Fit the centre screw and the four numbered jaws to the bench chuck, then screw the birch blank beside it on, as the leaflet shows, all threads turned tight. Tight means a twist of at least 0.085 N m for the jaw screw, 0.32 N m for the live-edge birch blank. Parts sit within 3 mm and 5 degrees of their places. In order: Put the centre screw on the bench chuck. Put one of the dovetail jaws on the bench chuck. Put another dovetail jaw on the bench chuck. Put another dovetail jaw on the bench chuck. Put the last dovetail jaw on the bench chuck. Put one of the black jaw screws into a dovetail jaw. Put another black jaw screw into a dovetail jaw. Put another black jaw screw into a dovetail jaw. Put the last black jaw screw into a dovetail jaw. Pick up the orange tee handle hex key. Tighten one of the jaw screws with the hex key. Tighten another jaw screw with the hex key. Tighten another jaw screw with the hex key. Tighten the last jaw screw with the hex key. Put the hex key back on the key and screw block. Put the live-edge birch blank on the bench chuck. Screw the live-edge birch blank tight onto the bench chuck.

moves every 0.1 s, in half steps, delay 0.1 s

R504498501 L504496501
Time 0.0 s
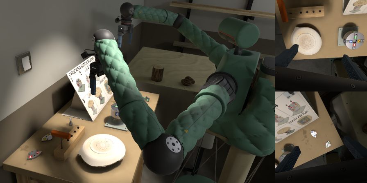C527 R487596612500600500550500587110e584560691 L469610475500600500550500587110e529607377

B500500503
B500500512
B500500524
B500500536
B500500546
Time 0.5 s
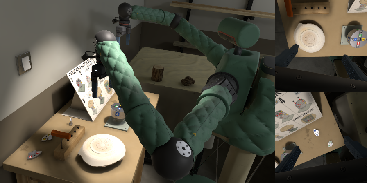C527 R482596604500600500545500589110e578560688 L472610466500600500545500589110e535607373

B500500555
B500500564
B500500569
B500500575
B500500576
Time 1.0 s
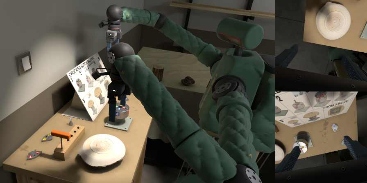C527 R471596563500600500523500597110e546560669 L493610426500600500523500597110e573606351

B500500576
B500500574
B500500571
L504498503 B500500563
B500500557
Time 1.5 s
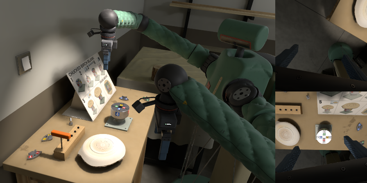C527 R470596511500600500495500600110e512560634 L529610387500600500495500600110e627607337

B500500548
B500500537
B500501526
B500500515
hold
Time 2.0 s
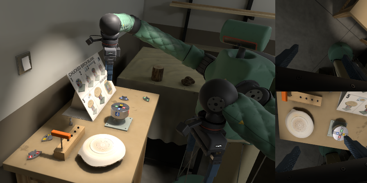C527 R475596485500600500481500598110e497560610 L552610370500600500481500598110e659607335

hold
hold
hold
hold
R504500511500502500492 L496498510500500500495e474522495
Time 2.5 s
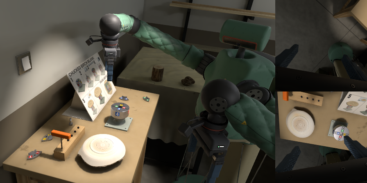C527 R475596485500600500480500598110e496560608 L552610370500600500481500598110e661607336

R504504523e497504495 L489500518e460524495
R505508529500502500467e498514512 L484500524500498500482e458520497
R509510532e497518516 L479498527e456516496
R508508534498504500500e499512518 L477498528e454512496
R508508534 L479500527500498500500e456510496
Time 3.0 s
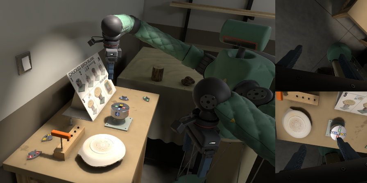C527 R476598491500600500482500598077e497562614 L547611375500600500480500598092e655609335

R509508532500504500500 L481500525e460512497
R509512542500506500469 L474502532500498502481e447510499
R515526574500508500500 L451506558500496502500e414512501
R518538603500510500473 L429508581500494500482e381516505
R519546613500512500500 L419508591500494500500e372514512
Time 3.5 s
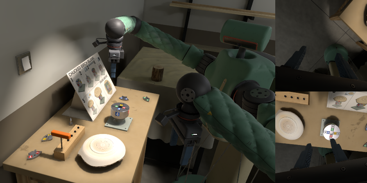C527 R479604505500600500489500599036e499564627 L537613386500600500477500597063e641611335

R519550609500512500497 L419508589500494500484e373516518
R520552603500512500500 L424510586500492502500e373516526
R523556600500512500500 L427514582500492502494e385506528
R523558600500512500500 L425516582500494500500
R521560601500510500500 L424520586500494500500
